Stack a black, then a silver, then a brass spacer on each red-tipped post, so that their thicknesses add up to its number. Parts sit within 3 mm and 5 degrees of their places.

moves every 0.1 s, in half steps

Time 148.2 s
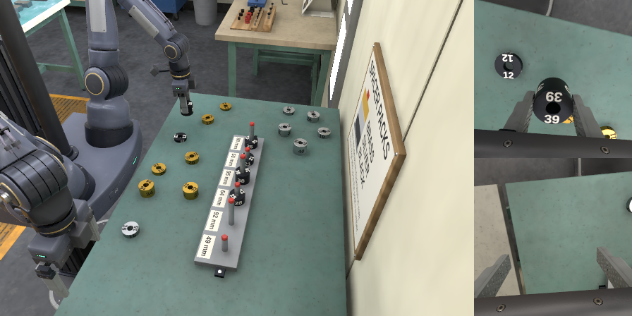C542 R424658347500600500519500598110e363576389 L455689523506600500507499600046e400576542

L534454401500506500500
L534458401499506498500
L533460402497508499500
L533460399497508499500
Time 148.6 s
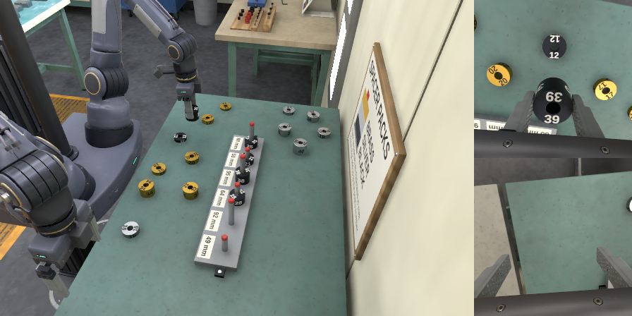C542 R424658347500600500519500598110e363576389 L464679500505600499513500599046e408576537

L532462400500508500500
L533464399500508500500
L533468399500508500500
L533472399499508498500
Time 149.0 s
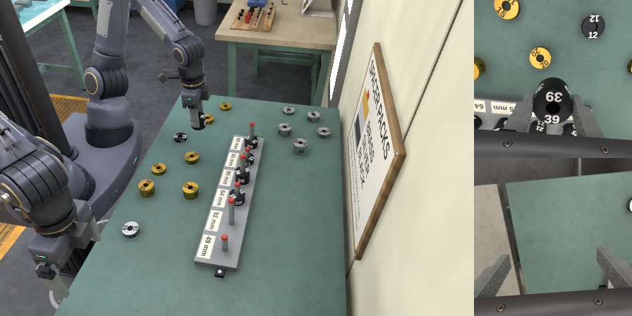C542 R424658347500600500519500598110e363576389 L471672479505600500518500598046e418576527

L533476399499506498500
L533480399499506498500
L534484396500508500500
L535488398500508500500
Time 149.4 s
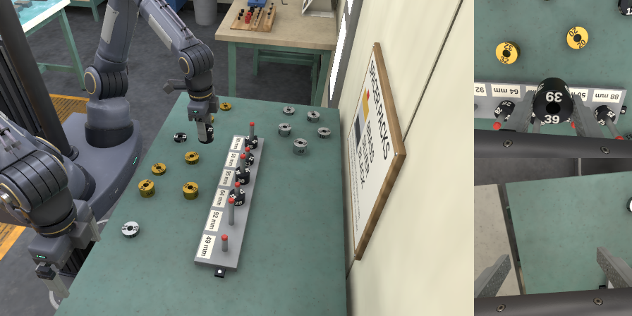C542 R424658347500600500519500598110e363576389 L478668458505600500523499597046e429579513

L536492395497508499500
L533496399497508499500
L534500396499508498500
L535504398499506498500
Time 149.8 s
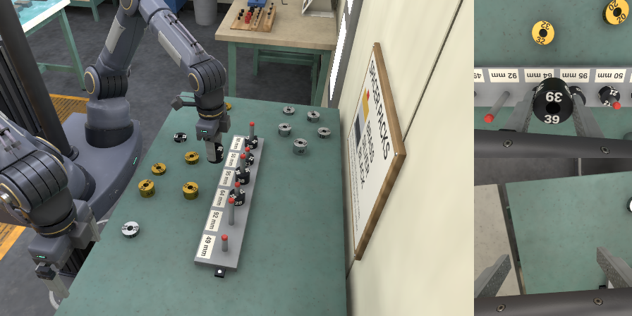C542 R424658347500600500519500598110e363576389 L486668435505600499529500596046e438586496

L533504399499506498500
L535504398499506498500
L534504401499506498500
L529504416499504498500
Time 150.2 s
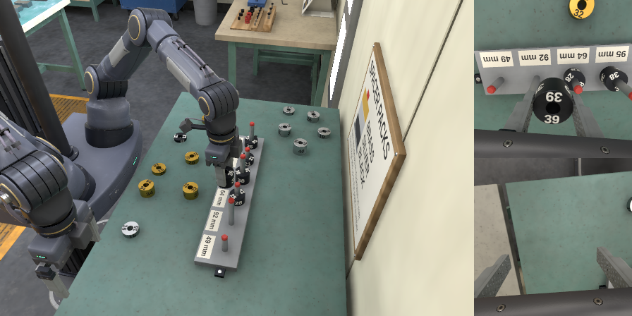C542 R424658346500600500519500598110e363576390 L493670414505600499533499594046e445599477

L520500439497504499500
L511498468
hold
hold
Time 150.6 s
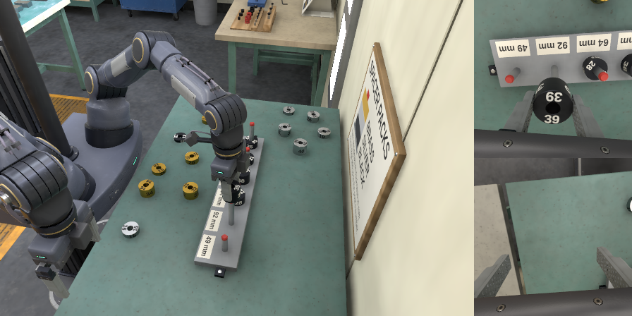C542 R424658347500600500519500598110e363576390 L496671405505600498535500594046e446607470

hold
hold
hold
L498494504
L496494505
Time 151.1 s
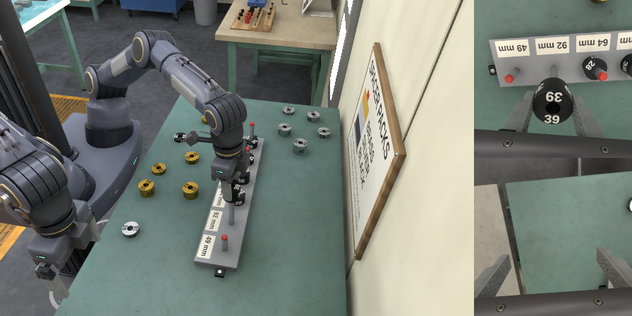C542 R424658347500600500519500598110e363576390 L496671406505600498534500594046e446607470

hold
hold
hold
L499504503
L499514503
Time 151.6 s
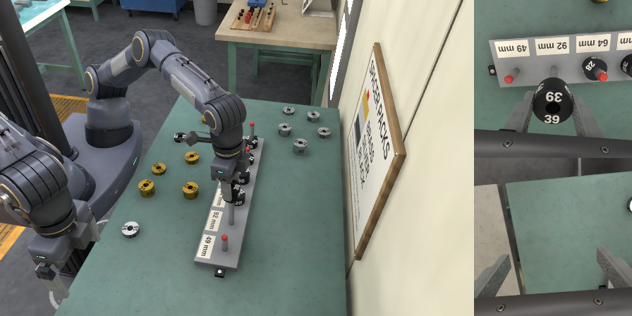C542 R424658347500600500519500598110e363576390 L496672406505600498535500594046e446607470

L499520503
L498520504
L498524504
L499530503500500500500
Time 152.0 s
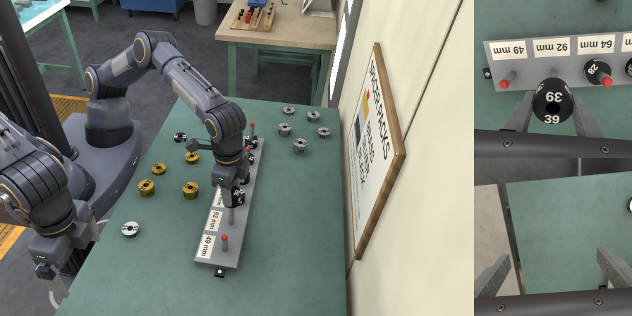C542 R424658347500600500519500598110e363576390 L496677406505600498534500594046e447607470

L499542503
L499554503
L499562503
L499564503
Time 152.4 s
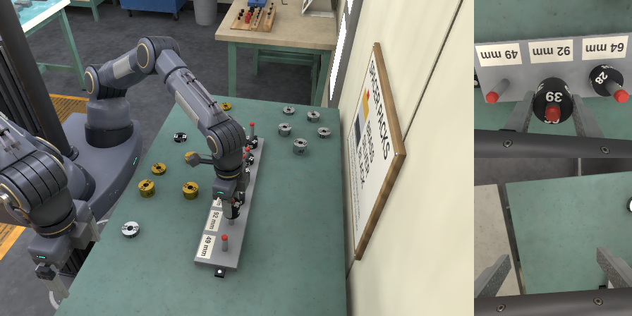C542 R424658347500600500519500598110e363576390 L496688406505600498534500594046e449610469

L499556503
L499544503
L498528501
L498516501500500500518
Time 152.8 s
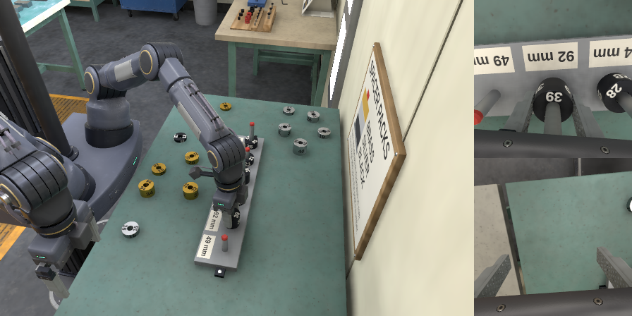C542 R424658347500600500519500598110e363576390 L496698406505600498534500594046e450614468

hold
hold
hold
hold
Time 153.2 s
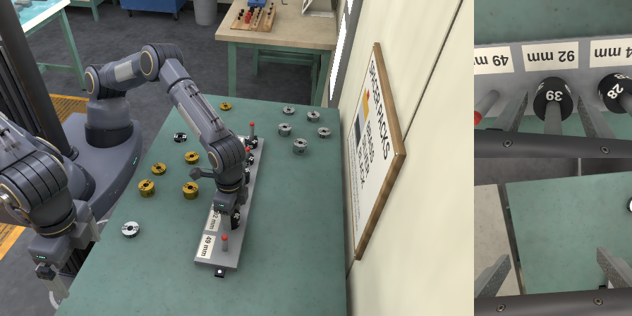C542 R424658347500600500519500598110e363576390 L496699406505600498534500594064e451614467

hold
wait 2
L498480504
L498458504
L498426504
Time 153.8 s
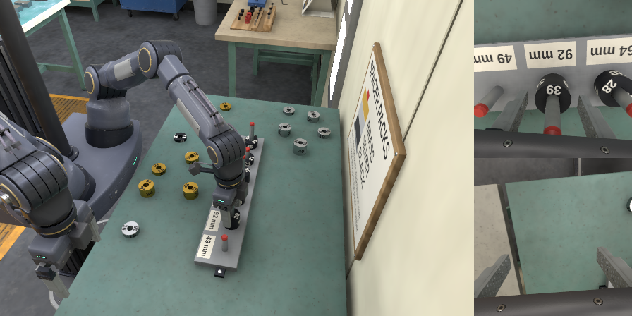C542 R424658347500600500519500598110e363576390 L496693406505600498535500594064e450613468

L497408506
L491398519499498498500
L482404536499494498500
L471430561502490499500
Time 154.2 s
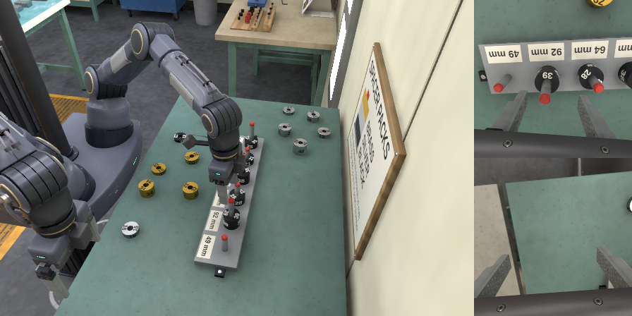C542 R424658347500600500519500598110e363576390 L495676409506600498533500594064e446603473

L463458580502486499500
L455488594501484497500
L454506599501482497500
L453516602501480497500
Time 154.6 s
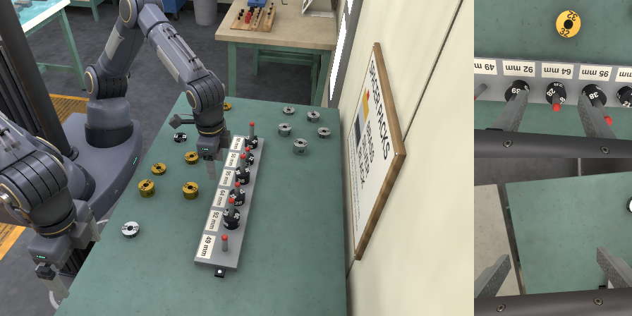C542 R424658347500600500519500598110e363576389 L485672429508600499520499598064e438589488

L454520599501480497500
L453524597499478498500
L454526599499478498500
L454528599501478497500
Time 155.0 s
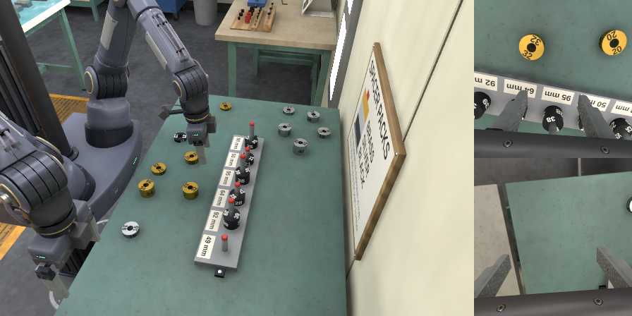C542 R424658347500600500519500598110e363576389 L476678450510599500505500600064e430580502

L453528597501478497500
L454530595501478497500
L456532598501480497500
L456532598501480497500
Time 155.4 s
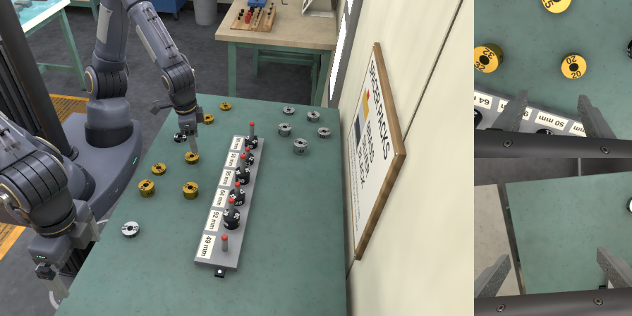C542 R424658347500600500519500598110e363576389 L468683467512599501492500600064e422576513

L454530599501480497500
L453530597501480497500
L454530595501480497500
L453532597501480497500
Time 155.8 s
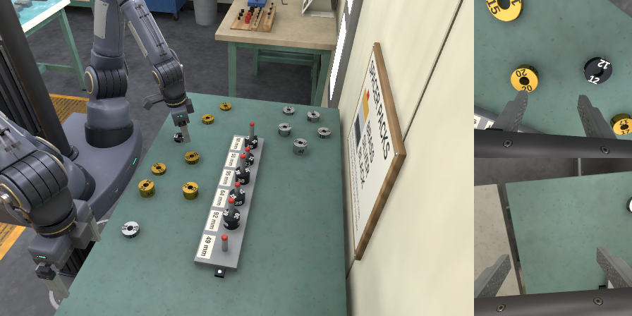C542 R424658347500600500519500598110e363576389 L457691489514599503475500597064e414574524

L457530593501484497500
L462526578502488499500
L472518558502492499500
L483510531
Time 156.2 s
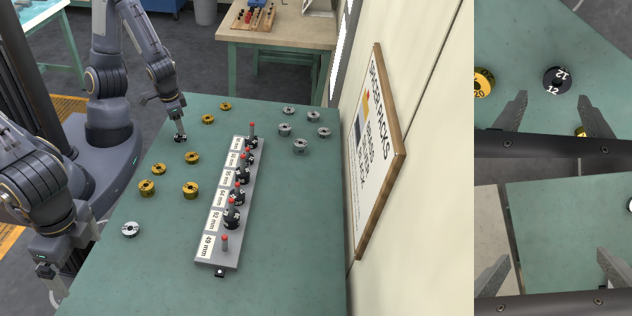C542 R424658347500600500519500598110e363576389 L451696504515599505468500595064e409574532

L493502511500498500500
hold
hold
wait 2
L500500500
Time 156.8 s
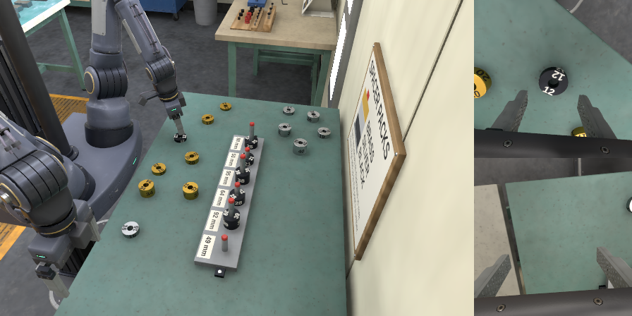C542 R424658347500600500519500598110e363576389 L450696504515599505467500595064e408575533

hold
hold
L498500501
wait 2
L498530501
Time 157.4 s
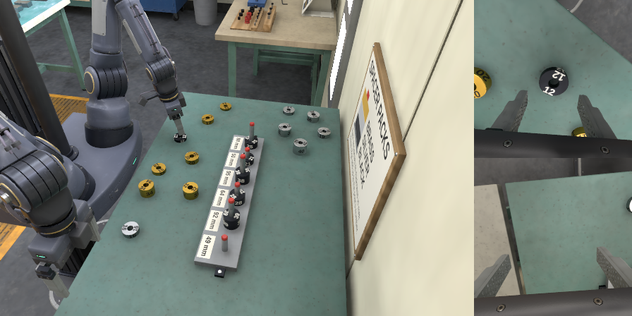C542 R424658347500600500519500598110e363576389 L451697504515599505467500595064e409575532

L498556501500500500492
L498558501
L498540501
L497522502
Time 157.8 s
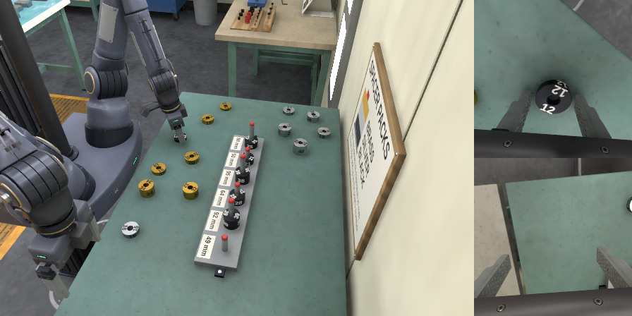C542 R424658347500600500519500598110e363576389 L450707504514599505467500595056e420576520

hold
hold
L498498501500500500469
hold
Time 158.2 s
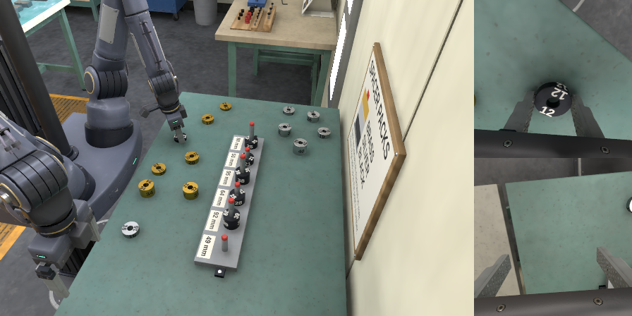C542 R424658347500600500519500598110e363576389 L450708504515599505467500595045e421576518

hold
hold
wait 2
L502478499
L504456491500502500500
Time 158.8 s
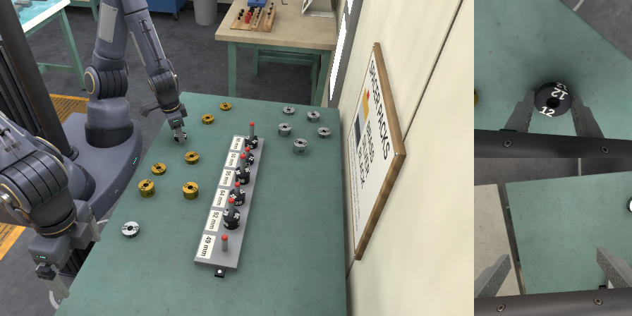C542 R424658347500600500519500598110e363576389 L451705504514599505467500595045e420576520

L511432471499506498500
L518420448499510498500
L526424422500514500500
L530440406501518502500
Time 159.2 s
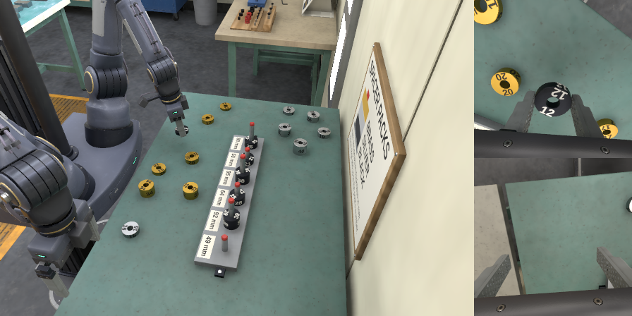C542 R424658347500600500519500598110e363576389 L455690491515599504475500597045e411574529

L534458396500522500500
L538466392499526498500
L537474393500526500500
L538478394500526500500
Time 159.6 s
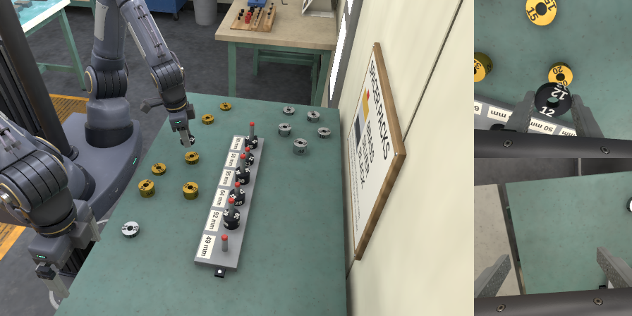C542 R424658347500600500519500598110e363576389 L463684469515599502493499600045e417575518

L538478392497528499500
L538480392497530499500
L536478391499530498500
L536478391500530500500
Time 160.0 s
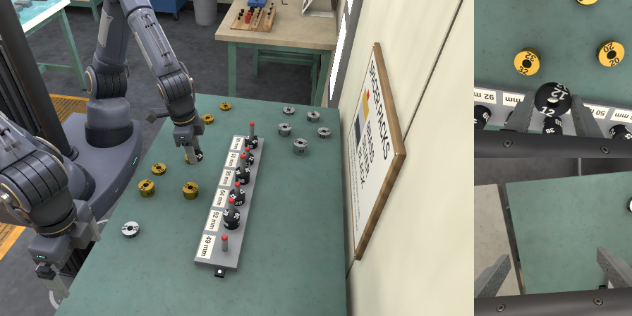C542 R424658347500600500519500598110e363576389 L470680449515599499511500599045e426578504

L537478393500528500500
L538480392499530498500
L538480392499530498500
L537478393497528499500
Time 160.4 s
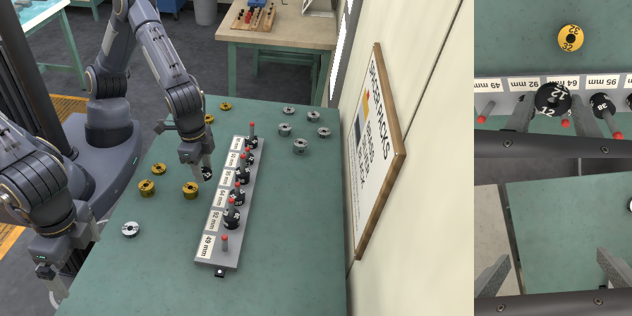C542 R424658347500600500519500598110e363576389 L479676423514599496534499594045e434585490

L538478392497526499500
L537482393499526498500
L537490393499526498500
L537500393499524498500
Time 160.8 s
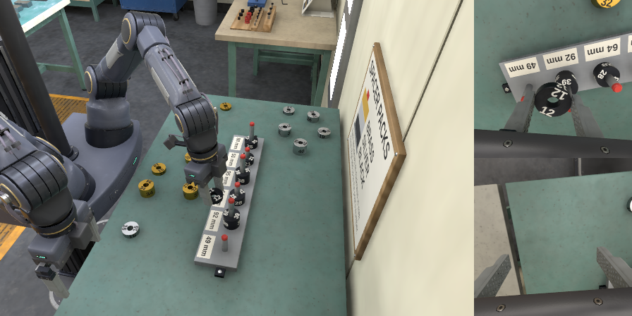C542 R424658347500600500519500598110e363576389 L485673403513599493549499587045e440598475

L536520400497520499500
L529538416497516499500
L520550447499510498500
L511550475499504498500
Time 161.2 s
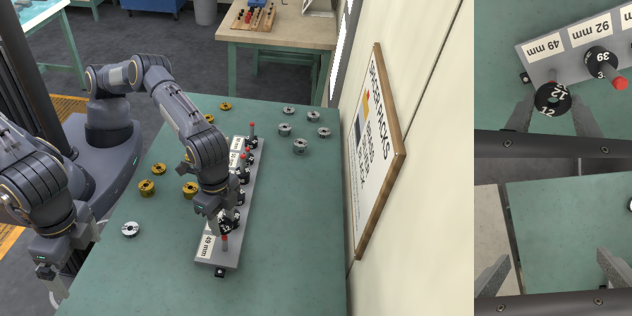C542 R424658346500600500519500598110e363576390 L492682385512599492560499580045e444617458

L503532494
hold
L499496503
hold
L499500503
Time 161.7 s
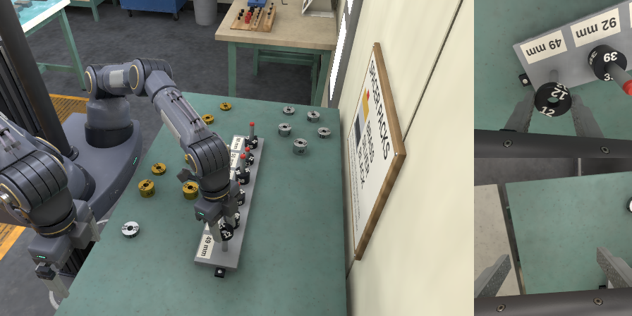C542 R424658347500600500519500598110e363576390 L492685385513599491560500580045e445620457

L499506503
L498516504
L498520504
L498522504
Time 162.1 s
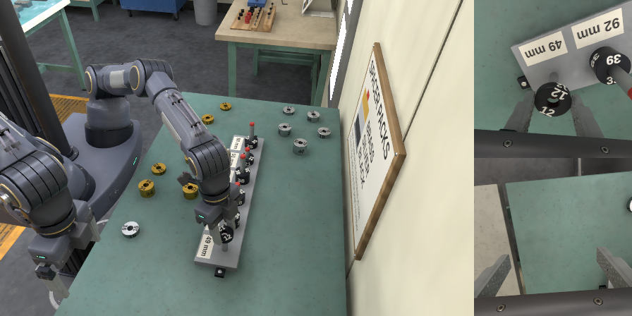C542 R424658347500600500519500598110e363576390 L492688385513599491559500580045e445620457

L499528503
L498542501
L498552501
L498552501
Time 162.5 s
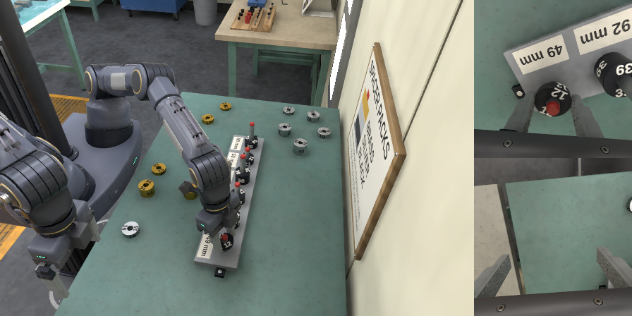C542 R424658347500600500519500598110e363576390 L492697385512599491559500580045e446623457

L498536501
L498524501500500500519
hold
hold
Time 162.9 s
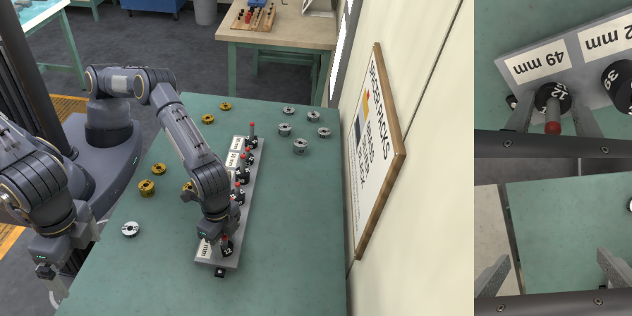C542 R424658347500600500519500598110e363576390 L492703385512599491559500580047e447625456

hold
L498500504
hold
hold
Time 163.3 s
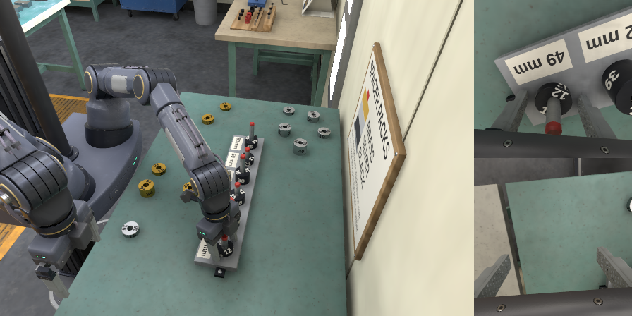C542 R424658347500600500519500598110e363576390 L492703385512599491559500580064e447625456

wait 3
L498496504
hold
hold
L499498503
hold
L499494503
